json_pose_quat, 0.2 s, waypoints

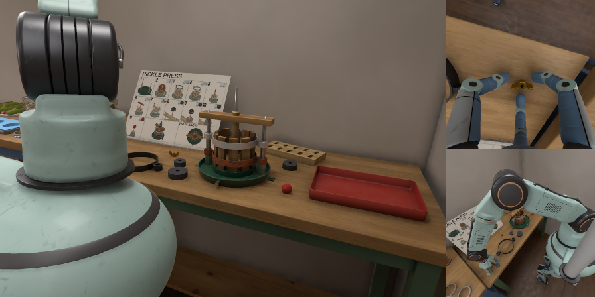R 342 415 16, 0 0 -100, 25 97 0, 45, tips 0 -31 147, 26 15 147, -26 15 147. Base. Camera -321 -384 366, 86 39 -32, 42 -91 2
{"arm": {"position": [0.342, 0.415, 0.016], "rotation": [0.002, -0.124, -0.992, 0.001], "gripper": 0.045, "thumb": [0.000, -0.031, 0.147], "index": [0.026, 0.015, 0.147], "middle": [-0.026, 0.015, 0.147]}, "base": [0.000, 0.000, 0.000]}

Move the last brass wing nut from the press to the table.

{"arm": {"position": [0.343, 0.415, 0.035], "gripper": 0.083, "thumb": [0.000, -0.046, 0.146], "index": [0.044, 0.025, 0.147], "middle": [-0.044, 0.025, 0.146]}}
